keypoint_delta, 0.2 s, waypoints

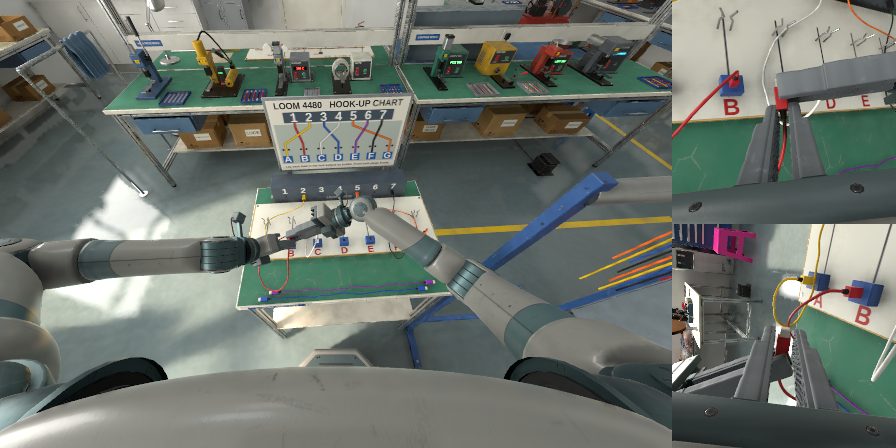R -144 629 397, -87 50 -5, 50 87 3, 19. L -152 634 367, 40 75 53, 87 -49 4, 11. Base. Head 0 54. Camera 1594, 0 82 58, 100 0 0

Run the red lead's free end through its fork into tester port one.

R505497500496492500504508501 L500500500490505500509494501 B500500500 E500500
